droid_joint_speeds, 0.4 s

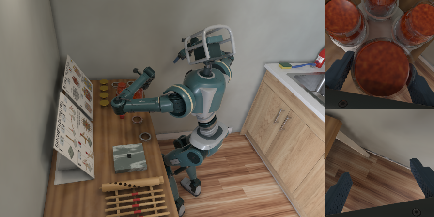R joints 63 76 -40 129 -104 92 49, 429 -321 234, 52 0 -85, -3 -100 -2, 88. L joints 73 38 -71 125 -124 98 73, 445 108 140, 46 -4 -88, -10 -100 -1, 75. Torso joints 326. Base. Camera -485 1107 1082, 45 -64 -62, -76 -64 10

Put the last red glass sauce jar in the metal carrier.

[0.00, 0.00, 0.00, 0.00, 0.00, 0.00, 0.00, 0.20, -0.07, -0.04, -0.06, -0.08, -0.10, -0.09, -0.01, 0.42, 0.000, 0.000, 0.000, 0.000]
